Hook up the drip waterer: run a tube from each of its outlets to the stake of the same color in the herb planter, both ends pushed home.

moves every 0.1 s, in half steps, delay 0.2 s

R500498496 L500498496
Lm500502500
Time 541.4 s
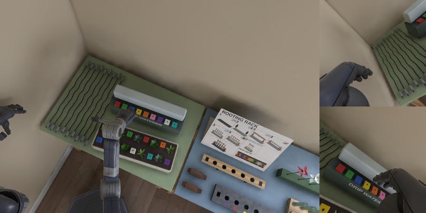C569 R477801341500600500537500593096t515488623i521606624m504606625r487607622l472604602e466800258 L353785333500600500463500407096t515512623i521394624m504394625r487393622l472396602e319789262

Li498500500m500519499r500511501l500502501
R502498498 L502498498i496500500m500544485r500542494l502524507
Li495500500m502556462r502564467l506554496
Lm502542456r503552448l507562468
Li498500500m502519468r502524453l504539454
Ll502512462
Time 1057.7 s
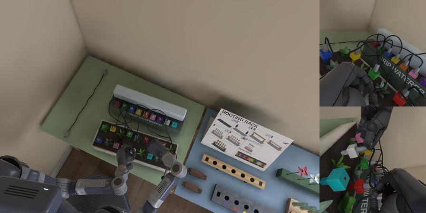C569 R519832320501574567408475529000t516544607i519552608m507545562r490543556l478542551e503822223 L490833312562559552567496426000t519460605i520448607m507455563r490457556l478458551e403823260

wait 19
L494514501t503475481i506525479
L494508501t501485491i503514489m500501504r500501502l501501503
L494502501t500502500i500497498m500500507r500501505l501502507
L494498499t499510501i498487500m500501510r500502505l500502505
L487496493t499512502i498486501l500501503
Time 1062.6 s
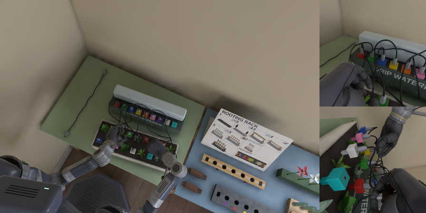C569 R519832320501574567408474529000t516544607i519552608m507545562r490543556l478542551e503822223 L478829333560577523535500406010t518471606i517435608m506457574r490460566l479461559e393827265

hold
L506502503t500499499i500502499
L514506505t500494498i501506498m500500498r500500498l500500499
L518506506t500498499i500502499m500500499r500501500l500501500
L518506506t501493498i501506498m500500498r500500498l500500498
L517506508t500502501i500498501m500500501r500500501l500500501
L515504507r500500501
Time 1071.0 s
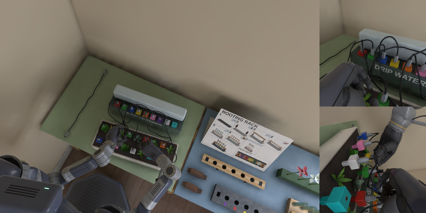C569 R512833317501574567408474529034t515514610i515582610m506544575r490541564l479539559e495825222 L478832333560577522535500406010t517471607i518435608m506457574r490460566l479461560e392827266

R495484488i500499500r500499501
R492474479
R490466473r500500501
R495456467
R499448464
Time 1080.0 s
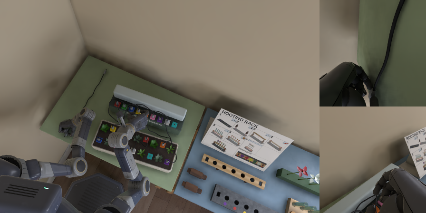C569 R494792351484571569597500523013t517527606i517567608m506544574r490540566l478539560e499814261 L387869339473571435589493456005t517467607i518438608m506457574r490460566l479461560e420813284

Li501505500
Li500505500
Li500505500
Li500505500
hold
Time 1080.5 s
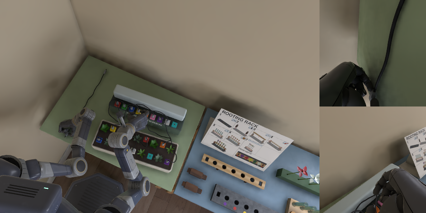C569 R494792351484571569597500523013t517527606i517567608m506544574r490540566l478539560e499814262 L387869339473571435589493456007t517471607i518441608m506457574r490460566l479461560e420813284

Li501505500
Li501505500
Lt501495498i501504498
Lt502483492i503514491m500500497r500500497l500500498
Lt503473484i505522482
L500504496t504472481i507526478m500500497r500500497l501500497e506496503
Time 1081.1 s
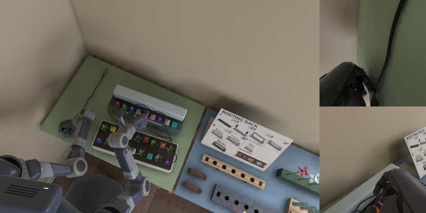C569 R494792351484571569597500523013t517527606i517567608m506544574r490540566l478539560e499814262 L387869339474571435589492456004t517470607i519444608m506457574r490460566l479461560e420813284

L498498496t504472480i507528477m500500497r500500497
L498496496t504471479m500500497r500500497l501499497
Lm500500497r500500497
Lt502473480m500500497r500500497l500500498
Lt502477484i506525481m500500497l500500498
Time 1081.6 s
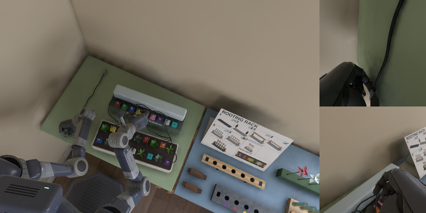C569 R494793351484571569597500523013t517527606i517567608m506544574r490540566l478539560e499814262 L387869338474571434589491456002t519467607i519443608m506457569r490460561l479460555e421813283

Lt501481487i505522485m500500497r500499497l500500498
Lt500486491i504518489m500500497l500499498
L500498500t499486491i504517489m500500497r500499497l500499498
Lm500499498
hold
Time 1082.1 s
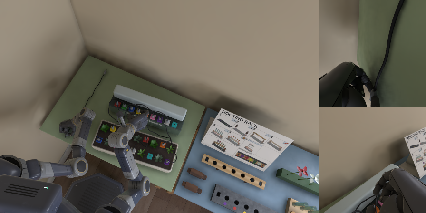C569 R494792351484571569597500523013t517527606i517567608m506544574r490540566l478539560e499814262 L387869338474571434589492456002t519467608i518444609m506457565r490459557l479460552e420813283

Lm500498499r499498499l500499499
Rt500497500i500503500 L498494498t499487492i503515490
L498482498t499489493i503514491
L500468498i503513492
L500452500t499490494
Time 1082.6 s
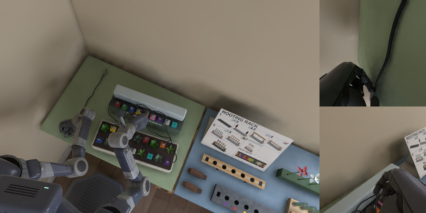C569 R494792351484571569597500523016t517525606i517569608m506544574r490540566l478539560e499814262 L387867338474571434589492456003t518467607i519444609m506454562r490457555l478458550e421813283

L502442504504502496500t500491494
L505438510513506489500
L511440517521512484500i503512492e516492479
L512442523526514482500i503512493
L514444525528514480500
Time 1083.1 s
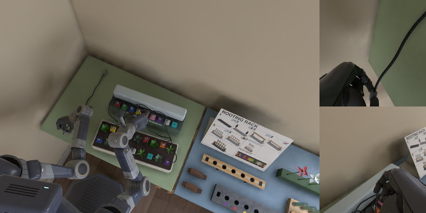C569 R494793351484571569597500523017t517524606i517570608m506544574r490540566l478539560e499814262 L388854341476576440587490452003t518467607i518444609m506454562r490457555l478458550e422812281

L512444527528514478500t500492495
L512444527528514478500
L512446525528514478500t499492495
L512446525528514478500
L512444527528514478500
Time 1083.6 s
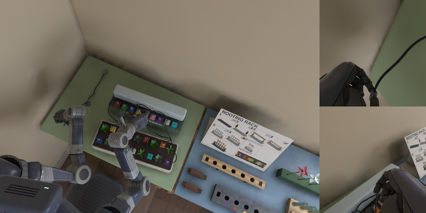C569 R494792351484571569597500523017t517524606i517570608m506544574r490540566l478539560e499814262 L393839349486593465577488438003t518467608i518444609m506454562r490457555l478458550e425810276

L512446527528514478500e514486501
L512448525528514478500
L512446525528514478500
L512446525528514478500
L510448527528514478500
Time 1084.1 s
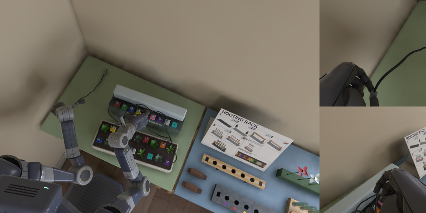C569 R494792351484571569597500523017t517524606i517570608m506544574r490540566l478539560e499814262 L398823359505600494565492424003t517467607i518444609m506454562r490457555l478458550e429807275

L510448527528514478500
L512448527528514478500
L512448525528514478500
L510448525528514476500
L510448527528514476500
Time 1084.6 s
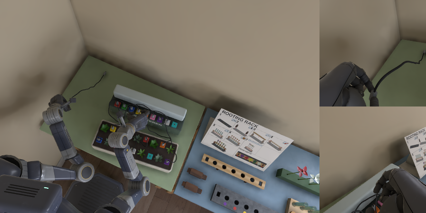C569 R494792351484571569597500523017t517524606i517570608m506544574r490540566l478539560e499814262 L401810367524596515554500416003t517467607i518444609m506454562r490457555l478458550e430805278

L510450527530514478500e504488520
L512450527530514478500
L512450527528514478500
L510452527526514478500
L510454525526514478500
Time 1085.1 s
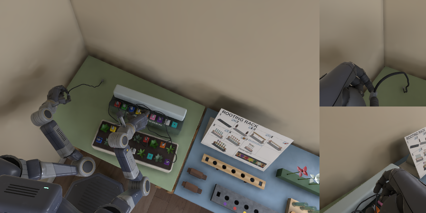C569 R494792351484571569597500523017t517524606i517570608m506544574r490540566l478539560e499814262 L406796375546582535543513411003t517467607i518444609m506454562r490457555l478458550e431803283

L510458525526512480500
L510462523524512482500
L508466519519510484500
R496500500 L507468517517508485500
R488502501500496500500 L505472514515508487500
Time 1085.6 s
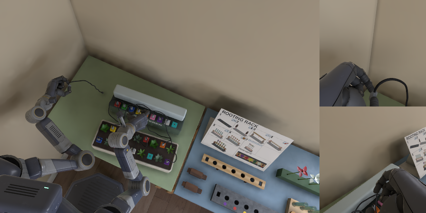C569 R494792351484571569597500523017t517524606i517570608m506544574r490540566l478539560e499814262 L409784383564563544536527411003t517467607i518444609m506454562r490457555l478458550e430802290

R478502504500490500500 L505476512513506489500
R467504507500484500500 L505476510513506491500
R459506511502480500500 L505474508511506491500e503490512
R451508514502476502500 L501470506509504493500e507484517
R444510517502474502500 L502464504506502495500
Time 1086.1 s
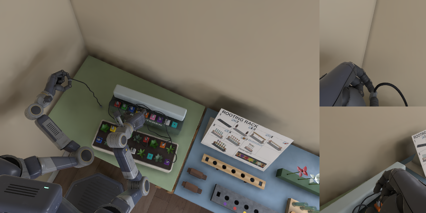C569 R488793353478571567595500532017t517524606i517570608m506544574r490540566l478539560e498815262 L411776387573550547533535412003t517467607i518444609m506454562r490457555l478458550e429801294

R436512519502470502500 L502454502
R430512520502466500500 L500442500502500498500
R428512522502466500500e500498504 L498424498
R430512522504466502500e503494508 L498408498
R432512522504468502500 L498398498
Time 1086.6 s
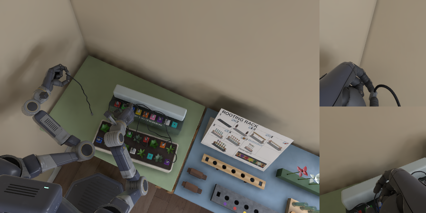C569 R469797359457569558580500559017t517524606i517570608m506544574r490540566l478539560e497815262 L412761389575545548533537413003t517467607i518444609m506454562r490457555l478458550e432792303

R434510520502470502500 L498398496e504424551
R440508517502472502500 L498406496e500426542
R448508516502474500500 L500416496e497436534
R455508512502478500500 L500428498e498446526
R461506511502482502500 L500440498
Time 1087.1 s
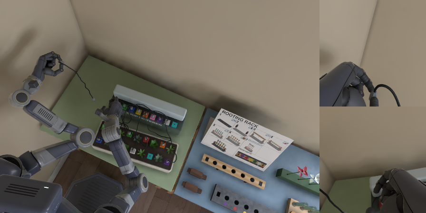C569 R453800364443568546563500578017t517524606i517570608m506544574r490540566l478539560e496814264 L412737389575545548533537413003t517467607i518444609m506454562r490457555l478458550e433776313

R469504509502486502500 L500454498
R479500506502490500500 L500468496
R490500501500494500500 L498482496
hold
L500498498
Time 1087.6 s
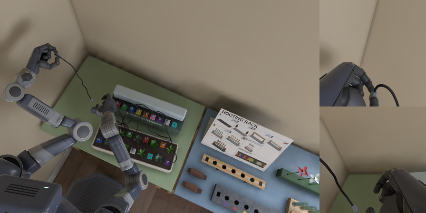C569 R444802367436567538551499586017t517524606i517570608m506544574r490540566l478539560e496812267 L412725389575545548533537413003t517467607i518444609m506454562r490457555l478458550e432765318

hold
hold
hold
hold
hold
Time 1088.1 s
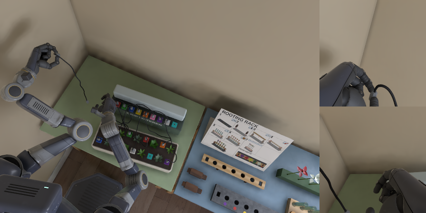C569 R444802367436567538551500586017t517524606i517570608m506544574r490540566l478539560e496812267 L412724389575545548533537413003t517467607i518444609m506454562r490457555l478458550e432765319

hold
hold
hold
hold
hold
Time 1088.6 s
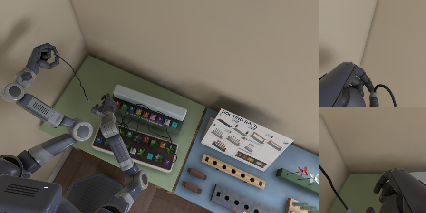C569 R444802367436567538551500586017t517524606i517570608m506544574r490540566l478539560e496812267 L412724389575545548533537413003t517467607i518444609m506454562r490457555l478458550e432765319

hold
hold
hold
hold
hold
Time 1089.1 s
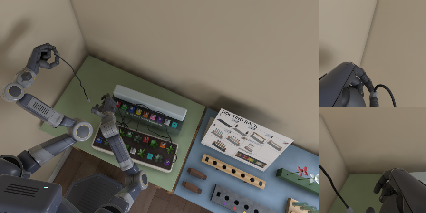C569 R444802367436567538551500586017t517524606i517570608m506544574r490540566l478539560e496812267 L412724389575545548533537413003t517467607i518444609m506454562r490457555l478458550e432765319

hold
hold
hold
hold
hold
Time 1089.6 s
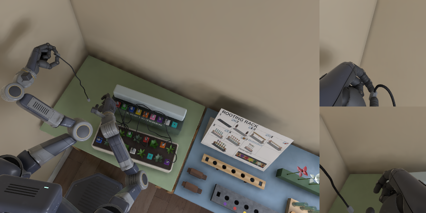C569 R444802367436567538551500586017t517524606i517570608m506544574r490540566l478539560e496812267 L412724389575545548533537413003t517467607i518444609m506454562r490457555l478458550e432765319

hold
hold
R494512499 Lt501493496i503513492
R486526505
R479536506500500498500
R477540508
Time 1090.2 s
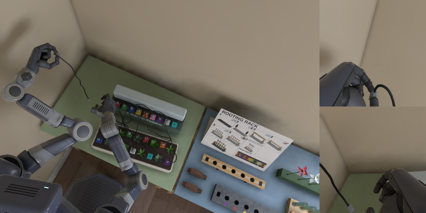C569 R443804367436567538551500586017t517524606i517570608m506544574r490540566l478539560e496812267 L412724389575545548533537413003t517467608i518444609m506454562r490457555l478458550e432765319

R477548510
R475550512498500500500
R473540512
R471530512500500498500
R475516512
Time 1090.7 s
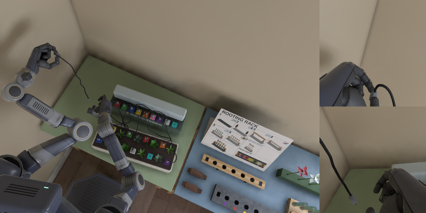C569 R436816370437568537551500586017t517524606i517570608m506544574r490540566l478539560e492815266 L412724389575545548533537413003t518468608i518444609m506454562r490457555l478458550e432765319

R479506510
R488500505
hold
R500498498
hold
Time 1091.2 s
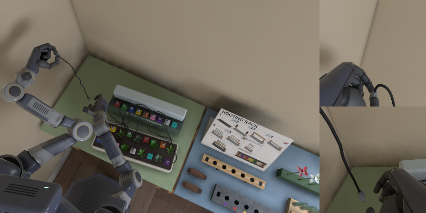C569 R431819373437568537550500586017t517524606i517570608m506544574r490540566l478539560e489814268 L412724389575545548533537413003t518468608i518444609m506454562r490457555l478458550e432765319

R498498498e505494506
R492500505
R485502511
R483502513
R483500515
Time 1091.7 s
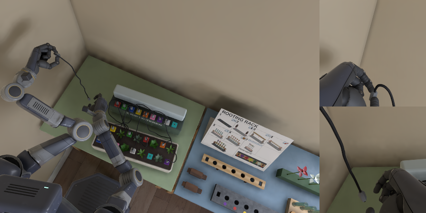C569 R430820374437568537551500586017t517524606i517570608m506544574r490540566l478539560e489813269 L412724389575545548533537413003t518468608i518444609m506454562r490457555l478458550e432765319

R483500513500500502500
R485500511
R489500507
hold
hold
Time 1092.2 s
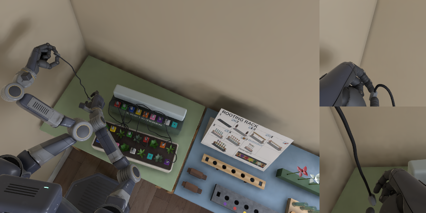C569 R425820378437568537550500586017t517524606i517570608m506544574r490540566l478539560e486810274 L412724389575545548533537413003t518468608i518444609m506454562r490457555l478458550e432765319

Lt499492496
hold
hold
hold
R502500496
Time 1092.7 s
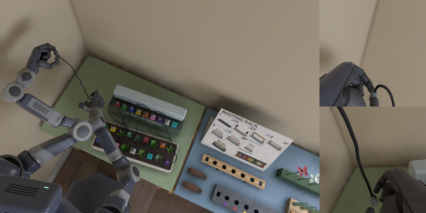C569 R425820379437568537551500586017t517524606i517570608m506544574r490540566l478539560e486810274 L412724389575545548533537413003t517468608i518444609m506454562r490457555l478458550e432765319

hold
hold
hold
hold
hold
Rt500505500i500495500
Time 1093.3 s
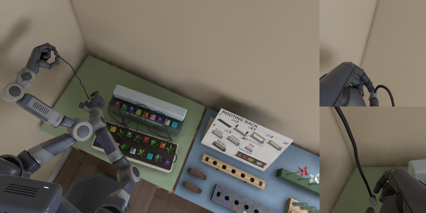C569 R425820378437568537550500586017t517524606i517570608m506544574r490540566l478539560e486811274 L412724389575545548533537413003t517468608i518445609m506454562r490457555l478458550e432765319

R498500500
Ri500495500
Ri500495500
Rt500501500i501495500
Rt500501500i501495500
Rt500503500i501495500
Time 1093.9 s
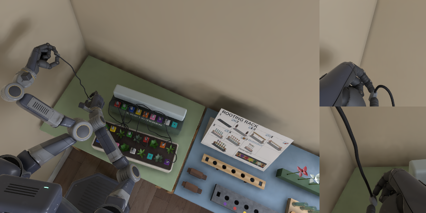C569 R425821379437568537551500586009t517530606i518563608m506544574r490540566l478539560e486810274 L412724389575545548533537413003t517468608i518445609m506454562r490457555l478458550e432765319

R500498496t500504500i500495500
Rt500504500i500495500
Rt500501499i500497499
Rt501507495i502492494m500500498r500500497l501500498
Rt502514492i503487490m500500497l501500497
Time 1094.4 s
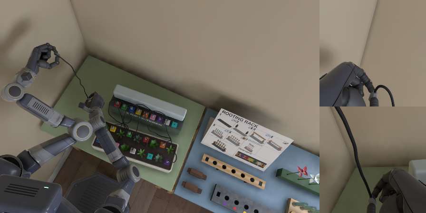C569 R425821379437568537551500586003t517532607i518558609m506544574r490540566l478539560e486810274 L412724389575545548533537413003t517468608i518445609m506454562r490457555l478458550e432765319

Rt502516492i503485490m500500497r500500497
Ri503483489m500500497r500500497l501500497
Ri503484490m500500497r500500497
Rt501510495i501488493m500500497r500500497l501500498
Rt501507497i501491495m500500497r500500497l500500498
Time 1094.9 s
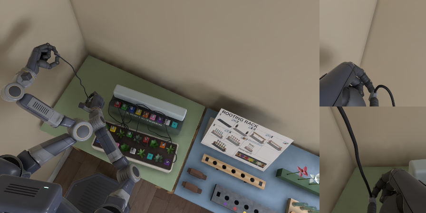C569 R425821379437568537551500586002t517534606i519557608m506544570r490540562l479539556e486811274 L412724389575545548533537413003t517468608i518445609m506454562r490457555l478458550e432765319

Rm500500497l500500498
Rm500500497r500501497l500500498
Rm500500497l500501498
hold
Rm500501498r499501499
R506498495500502498500 L496504498
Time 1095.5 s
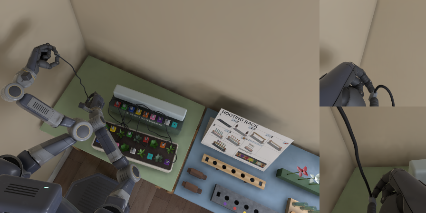C569 R425821379437568537551500586002t517534606i518558609m506544564r491541557l479540552e486811274 L412724389575545548533537413003t517468608i518445609m506454562r490457555l478458550e432765319

R521496490500504498500i502490494r499501499l500501499 L488516503
R538496483500508500500 L475528508
R554494477500512500500 L467540511
R565492471500514500500m500500499r500502499l500501499 L461552513
R577492468500516500500t501508496e523518462 L459566515t501491495
R587492465500520500500t501510495i502488492 L473572508496500500500
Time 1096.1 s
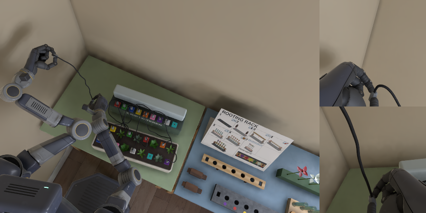C569 R433820376439569541556500583002t517534606i518558609m506545563r490542557l478541551e488813269 L407730391575545548533537413003t517468608i518445609m506454562r490457555l478458550e430768320

R594490462500520500500t501512494i503486491 L517570485492498501500e520544460
R598490460498520500500t502514493i504484490 L555566465490498501500e540554427
R600490458498522500500t502515492i504483488 L574562456490496501500i503512492e542556409
R598492458500522498500t502517491i504481487 L576560454490496501500e537554401
R596492462500520498500t502517490 L574560456490498499500e525552398
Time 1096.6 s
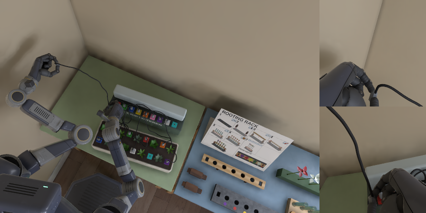C569 R457818367448569550569500572002t517534606i518557609m506545562r490543556l478542550e492819256 L407750390575547546534533412003t517468608i518445609m506454562r490457555l478458550e431780313

R596490462500520500500t502514493i504484489 L570560458488498499500e515550395
R596490462500522500500t502512494i503486490 L570560460488496501500e507546394
R596492462498522498500t501507497i502490494r500500499 L570560458488496501500e497542393
R596492462498522498500 L572560458488498501500e491536397
R594490462500522500500i502490493 L572560458490498499500e482528400
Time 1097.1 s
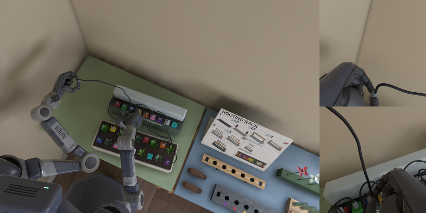C569 R485816357459569560583500556002t517534606i518557609m506545562r490543556l478542550e492824245 L427767379573552544537524410003t517468608i518445609m506454562r490457555l478458550e438794285

R594490462500522500500 L572560458490498499500e480522404
R593490464500522498500 L572560458488498501500e479514412
R595492464498520498500 L572562458488498501500e479504420
R596492462498520500500 L570560458488496499500
R594490462500522500500 L570560458490496499500
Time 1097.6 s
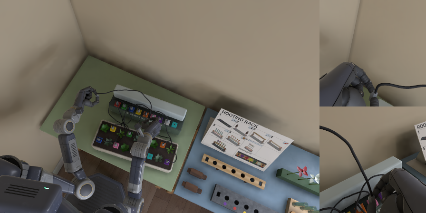C569 R512813347473569567592500538002t517533607i518557609m506545562r490543555l478542550e492825239 L447784367572556540539514409003t517468608i518445609m506454562r490457555l478458550e433801258

R593490464500522498500 L570558460490498501500
R593490464500522498500 L563554463490498501500
R585496469500520500500 L557548467490498499500
R570514484500518500500 L549542470492498499500
R548530500500512498500 L540536473492498499500
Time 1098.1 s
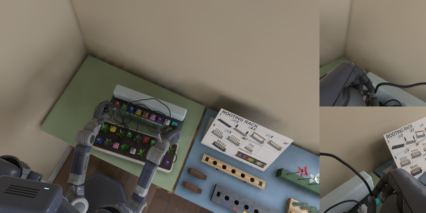C569 R539811337487570570598500519002t517533607i518557609m506545562r490543555l478542550e495824238 L467800356571560537542506409003t517468608i518445609m506454562r490457555l478458550e429799241

R521542514500506498500t501508496i503489492r500500501 L532530479494498499500
R500546522t501509496i503488492 L521520486
R492540523t501510495e500502498 L509508493498500500500
R493528515t501507497i496491494
R497512506t503507497
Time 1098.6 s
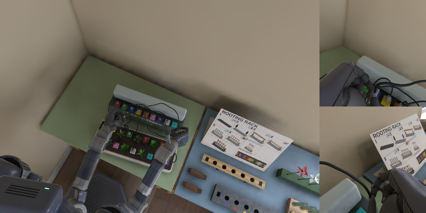C569 R551820338493570571599499510002t517534606i524556608m506545562r490543556l478542550e495824238 L478810350571561534543500410003t517468608i518445609m506454562r490457555l478458550e429795235

hold
hold
hold
hold
R496498500
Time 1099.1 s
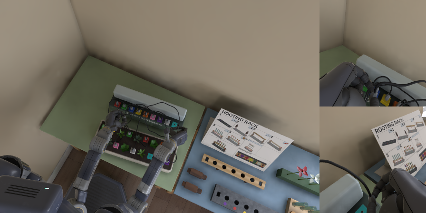C569 R550824340493570571599499510002t518534607i518557608m506545562r490543556l478542550e496824238 L478810350571562534543500410003t517468608i518445609m506454562r490457555l478458550e429795235

R494496501 L496500500
hold
hold
hold
hold
